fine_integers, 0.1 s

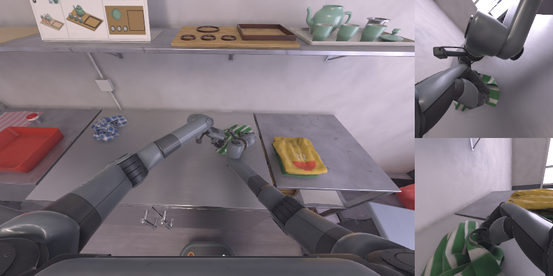R 709 -235 51, 76 -3 -65, 14 -97 21, 0, tips 16 41 124, 24 50 125, 6 51 126, -13 47 121. L 621 -63 60, 6 -5 -100, -8 100 -5, 0, tips 16 -41 123, 24 -54 125, 6 -53 124, -13 -53 121. Base. Head 0 49. Camera 129 0 685, 66 0 -75, 0 -100 0
70870,-23523,5069,27211,3171,12480,0,1564,4147,12371,2375,5028,12488,560,5113,12563,-1260,4731,12052,62113,-6278,5952,-1233,30816,-808,0,1590,-4070,12290,2408,-5380,12478,560,-5297,12436,-1313,-5327,12085,0,0,0,4,8485

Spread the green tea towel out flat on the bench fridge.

70842,-23524,5091,27215,3167,12481,0,2229,7698,10472,2188,2786,11337,560,3801,11891,-1310,4705,12043,62623,-7087,5698,-1707,30255,-675,648,1600,-3406,12293,2449,-6028,12517,560,-5918,12425,-1365,-5954,12084,-1,0,1,-16,8487
